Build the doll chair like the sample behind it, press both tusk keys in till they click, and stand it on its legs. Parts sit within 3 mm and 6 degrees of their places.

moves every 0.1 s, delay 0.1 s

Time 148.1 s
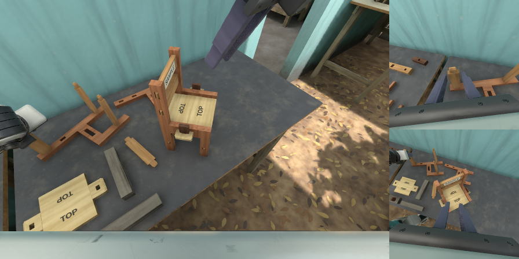C554 R511547321467589532572501570028e604495276 L373605317435566538550500586045e365548238 E500554

L509478496499502499500
L515472496496505499500
L520475499493510498500
L522486505490518497500
L522495507488523497525
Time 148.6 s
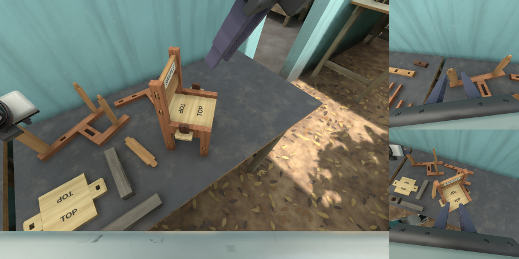C554 R511547321467589532572501570028e604495276 L381592316442571540561505579045e364546238 E500554

L522501506488525497500
L522504506490526497500
L522506505491526497500
L522507503492526498500
L522508502493527498500
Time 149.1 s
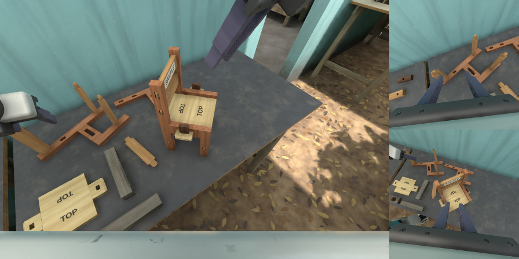C554 R511547321467589532572501570028e604495276 L393594319467582547591514539070e363540233 E500554

L522508501494527498500
L522508501495527499500
L523509500495527499500
L523509500495527499500
L523509500495528499500
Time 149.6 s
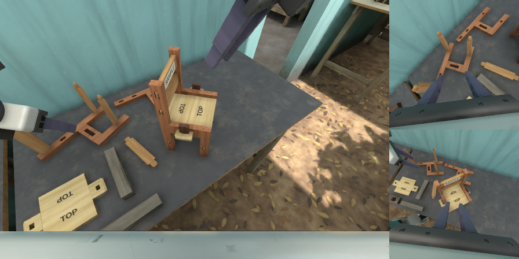C554 R511547321467589532572501570028e604495276 L405598320494588547598513487070e363535229 E500554

L523510499495528499500
L523510499496528499500
L523509499497528498500
L523509499497527498500
L523510499497527499500
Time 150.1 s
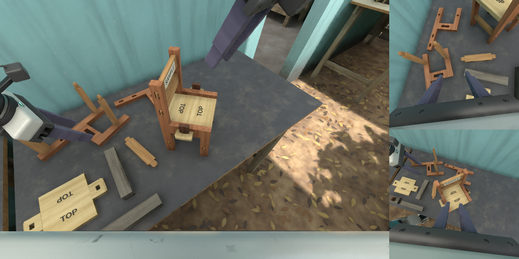C554 R511547321467589533572501570028e604496276 L418604319520591536578508438070e363538232 E500554

L523510498497528499500
L523510498498528498500
L522510498498528498500
L522510498498528499500e508519525
L523510498498527498500
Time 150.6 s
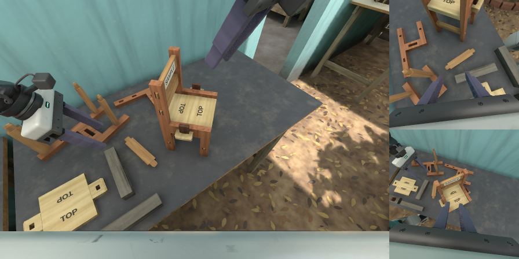C554 R511547321467589533572501570028e604496276 L431609318537591516535502406070e366550243 E500554

L522510498499527498500
L522511498499528498500
L522510498499528497500
L522511498499527497500
L521511499499527497500
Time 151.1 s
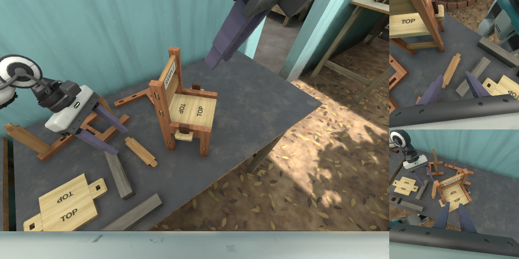C554 R511547321467589533572501570028e604496276 L444615317544590491482499402070e373561258 E500554

L520511500498527496500
L519511501498525496500
L516510501499521496500
L511508501500516497500
L506505500500510499500
